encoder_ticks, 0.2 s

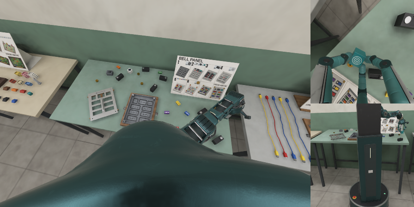R joints 60 42 50 -22 -58 -145, 341 -517 934, 0 0 -100, -2 100 0, 27, tips 0 -37 153, 13 7 154, -12 7 154. Torso joints 788. Base. Head -7 62. Camera 94 -9 1664, 47 -5 -88, -12 -99 0
2729,2521,2623,1802,1393,397,27,0,-37,153,13,7,154,-12,7,154,788,0,0,2048,1972,2754

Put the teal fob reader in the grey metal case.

2695,2448,2826,1843,1273,321,12,0,-27,150,9,5,152,-9,5,152,788,0,0,2048,1972,2754
